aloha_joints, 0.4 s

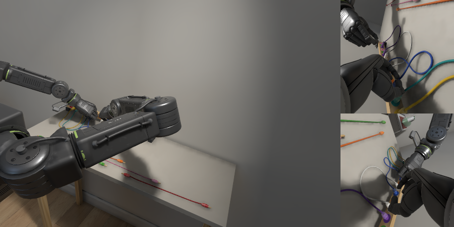R joints 105 37 -122 101 94 -18 -37, 566 -60 77, 49 3 -87, 1 100 3, 10, tips 14 23 90, 14 56 92, 6 37 62, -8 34 56, -18 32 50. L joints 90 36 -111 89 102 -22 -56, 599 67 31, 48 -4 -87, 1 100 -4, 0, tips 15 -30 91, 16 -45 92, 6 -37 62, -8 -34 55, -18 -33 50. Torso joints 641. Base. Camera -144 -527 647, 84 23 -50, 35 -92 16
[1.574, 0.634, -1.930, 1.554, 1.785, -0.393, -0.982, 0.00, 0.015, -0.030, 0.091, 0.016, -0.045, 0.092, 0.006, -0.037, 0.062, -0.008, -0.034, 0.055, -0.018, -0.033, 0.050, 1.825, 0.649, -2.124, 1.766, 1.640, -0.318, -0.644, 0.13, 0.014, 0.023, 0.090, 0.014, 0.056, 0.092, 0.006, 0.037, 0.062, -0.008, 0.034, 0.056, -0.018, 0.032, 0.050, 0.641, 0.000, 0.000, 0.000]

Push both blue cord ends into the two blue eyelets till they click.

[1.535, 0.611, -1.879, 1.481, 1.841, -0.430, -1.066, 0.01, 0.015, -0.035, 0.090, 0.017, -0.039, 0.090, 0.006, -0.037, 0.061, -0.008, -0.034, 0.055, -0.018, -0.033, 0.050, 1.821, 0.648, -2.121, 1.761, 1.647, -0.320, -0.653, 0.13, 0.014, 0.023, 0.090, 0.014, 0.056, 0.092, 0.006, 0.037, 0.062, -0.008, 0.034, 0.056, -0.018, 0.032, 0.050, 0.641, 0.000, 0.000, 0.000]
